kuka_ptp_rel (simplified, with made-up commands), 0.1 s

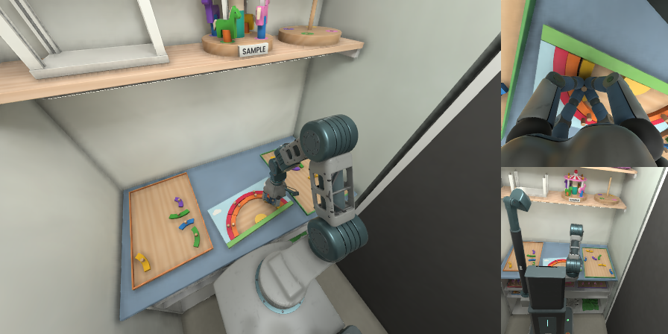R joints 85 -82 25 129 -1 26 -80, 377 -180 43, 0 1 -100, 23 97 1, 7, tips 0 -14 157, 13 0 157, 0 12 158, -13 0 157. Torso joints 572. Base. Camera 11 128 785, 62 -30 -73, -44 -90 0

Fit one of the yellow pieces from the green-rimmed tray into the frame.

PTP_REL {A1 0.13, A2 -0.07, A3 0.09, A4 0.25, A5 0.12, A6 -0.52, A7 -0.13}
GRIP(0.0)
